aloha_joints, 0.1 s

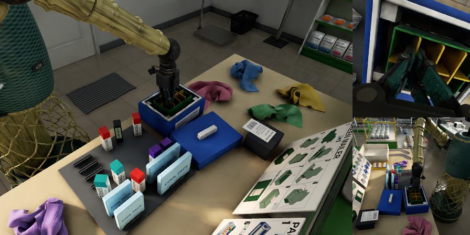R joints 129 5 39 93 -42 -53 80, 755 61 113, 1 0 -100, 45 89 0, 2. Torso joints 597. Base. Camera 968 -676 756, -16 70 -69, 96 28 6
[2.258, 0.081, 0.683, 1.631, -0.736, -0.916, 1.391, 0.02, 0.597, 0.000, 0.000, 0.000]

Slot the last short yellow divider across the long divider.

[2.258, 0.082, 0.682, 1.631, -0.736, -0.916, 1.390, 0.11, 0.597, 0.000, 0.000, 0.000]
